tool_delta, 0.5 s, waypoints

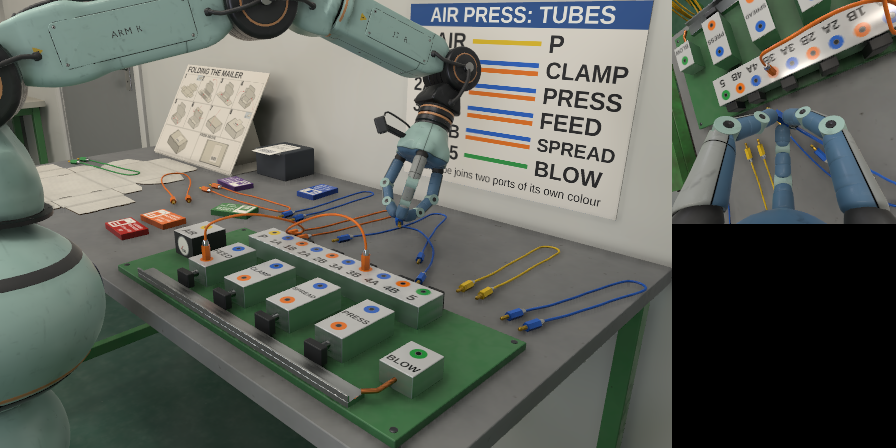R 108 302 897, -34 84 -42, 7 47 88, 9, tips 0 -17 147, 11 0 144, -9 3 144. Base. Camera 406, 0 34 94, 100 0 0

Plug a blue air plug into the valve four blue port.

R514461467453516470491t500500500i486501493m513496492 B500500500
